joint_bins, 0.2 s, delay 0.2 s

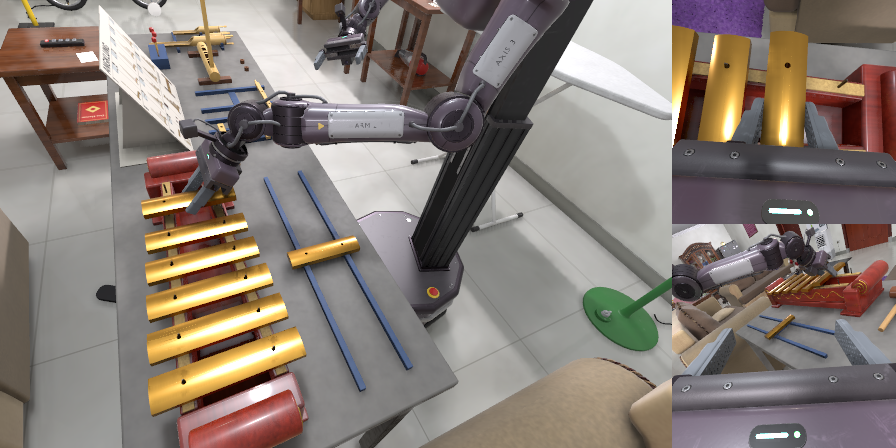R joints -27 67 -24 111 -10 44 -133, 335 -144 951, 34 94 -7, 88 -34 -33, 110. L joints 20 16 -18 70 3 -52 -145, 668 288 834, 60 20 -77, 31 -95 0, 42. Torso joints 812. Base. Camera 485 819 1345, -15 -66 -73, -99 10 11

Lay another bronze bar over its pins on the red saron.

128 128 128 128 128 128 128 255 129 127 126 121 129 134 129 75 128 128 128 128
